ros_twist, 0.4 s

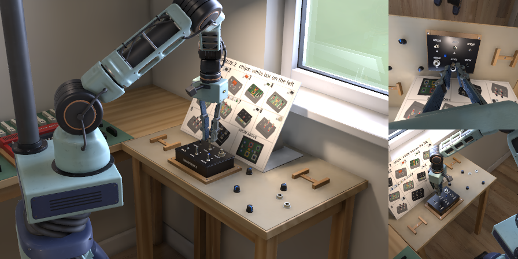R 473 262 904, 0 1 -100, -61 79 0, 17. Base. Camera -163 -1256 1650, 33 85 -41, 93 -36 0

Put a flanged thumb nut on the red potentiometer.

twist: {linear: {x: -0.001, y: 0.003, z: -0.007}, angular: {x: -0.01, y: 0.00, z: 0.13}}
gripper: {position: 0.009}
cmd_vel: {linear: {x: 0.000, y: 0.000}, angular: {z: 0.000}}
